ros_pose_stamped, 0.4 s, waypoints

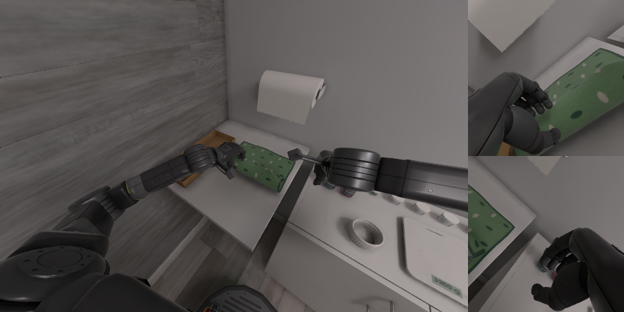R 489 -89 1001, 17 -1 -98, 98 -8 18, 30, tips 15 24 124, 21 69 125, 4 69 125, -13 70 122, -27 72 109. L 518 192 936, 37 -10 -92, -88 28 -39, 30, tips 15 -24 125, 21 -69 125, 4 -69 125, -13 -70 121, -28 -72 109. Base. Head 22 40. Camera 91 32 1389, 68 28 -68, 37 -93 -2
right_pose: {position: {x: 0.4888, y: -0.0895, z: 1.0006}, orientation: {x: 0.732, y: 0.676, z: 0.059, w: 0.065}}
right_gripper: {position: 0.0301}
right_thumb: {thumb_x: 0.0153, thumb_y: 0.0243, thumb_z: 0.1243}
right_index: {index_x: 0.0208, index_y: 0.0694, index_z: 0.1253}
right_middle: {middle_x: 0.0040, middle_y: 0.0695, middle_z: 0.1248}
right_ring: {ring_x: -0.0126, ring_y: 0.0700, ring_z: 0.1219}
right_little: {little_x: -0.0275, little_y: 0.0716, little_z: 0.1089}
left_pose: {position: {x: 0.5178, y: 0.1921, z: 0.9364}, orientation: {x: -0.581, y: 0.789, z: -0.156, w: 0.122}}
left_gripper: {position: 0.0303}
left_thumb: {thumb_x: 0.0154, thumb_y: -0.0241, thumb_z: 0.1245}
left_index: {index_x: 0.0211, index_y: -0.0693, index_z: 0.1253}
left_middle: {middle_x: 0.0039, middle_y: -0.0694, middle_z: 0.1251}
left_ring: {ring_x: -0.0127, ring_y: -0.0699, ring_z: 0.1214}
left_little: {little_x: -0.0277, little_y: -0.0722, little_z: 0.1095}
base: {forward: 0.0000, left: 0.0000, turn_left: 0.000}
head: {pan: 0.380, tilt: 0.703}

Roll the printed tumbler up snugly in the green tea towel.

right_pose: {position: {x: 0.4474, y: -0.1432, z: 1.0229}, orientation: {x: 0.726, y: 0.676, z: 0.085, w: 0.093}}
right_index: {index_x: 0.0208, index_y: 0.0696, index_z: 0.1250}
right_middle: {middle_x: 0.0042, middle_y: 0.0689, middle_z: 0.1246}
right_ring: {ring_x: -0.0123, ring_y: 0.0699, ring_z: 0.1219}
right_little: {little_x: -0.0276, little_y: 0.0714, little_z: 0.1093}
left_pose: {position: {x: 0.4926, y: 0.1818, z: 0.9332}, orientation: {x: -0.586, y: 0.773, z: -0.192, w: 0.146}}
left_gripper: {position: 0.0302}
left_thumb: {thumb_x: 0.0154, thumb_y: -0.0234, thumb_z: 0.1244}
left_index: {index_x: 0.0207, index_y: -0.0697, index_z: 0.1251}
left_middle: {middle_x: 0.0041, middle_y: -0.0700, middle_z: 0.1254}
left_little: {little_x: -0.0281, little_y: -0.0715, little_z: 0.1096}
base: {forward: 0.0000, left: 0.0002, turn_left: 0.000}
head: {pan: 0.377, tilt: 0.703}
